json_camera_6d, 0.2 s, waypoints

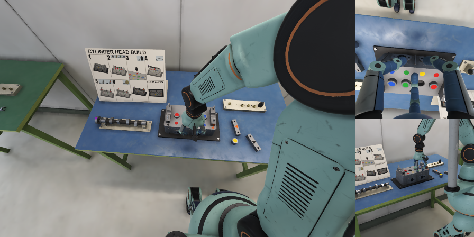R 62 51 661, 1 50 87, -88 -41 25, 41, tips 0 -29 146, 25 14 147, -24 14 146. Base. Camera 736, 0 -49 -87
{"arm": {"position": [0.062, 0.051, 0.661], "rotation": [-0.479, 0.762, -0.435, -0.878, -0.411, 0.247], "gripper": 0.041, "thumb": [0.000, -0.029, 0.146], "index": [0.025, 0.014, 0.147], "middle": [-0.024, 0.014, 0.146]}, "base": [0.000, 0.000, 0.000]}

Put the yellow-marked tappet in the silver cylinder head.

{"arm": {"position": [0.105, 0.076, 0.654], "rotation": [-0.619, 0.682, -0.390, -0.786, -0.533, 0.314], "gripper": 0.041, "thumb": [0.000, -0.029, 0.146], "index": [0.025, 0.014, 0.147], "middle": [-0.025, 0.015, 0.147]}, "base": [0.000, 0.000, 0.000]}
